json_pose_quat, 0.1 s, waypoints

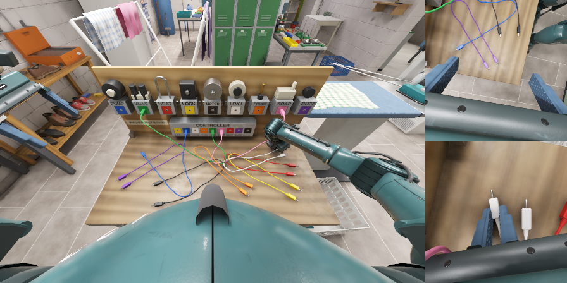R 554 -333 16, 22 -45 -87, -89 -45 1, 12. L 380 404 326, 0 -44 -90, -100 0 0, 110. Base. Head 0 49. Camera 107 0 575, 66 0 -75, 0 -100 0
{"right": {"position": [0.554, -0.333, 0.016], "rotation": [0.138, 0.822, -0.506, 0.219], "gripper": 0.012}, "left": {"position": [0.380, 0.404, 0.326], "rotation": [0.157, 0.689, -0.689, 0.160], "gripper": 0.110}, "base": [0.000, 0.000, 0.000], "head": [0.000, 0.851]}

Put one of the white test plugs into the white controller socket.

{"right": {"position": [0.551, -0.334, 0.028], "rotation": [0.140, 0.823, -0.507, 0.216], "gripper": 0.000}, "left": {"position": [0.380, 0.403, 0.326], "rotation": [0.157, 0.695, -0.683, 0.160]}, "head": [0.007, 0.845]}
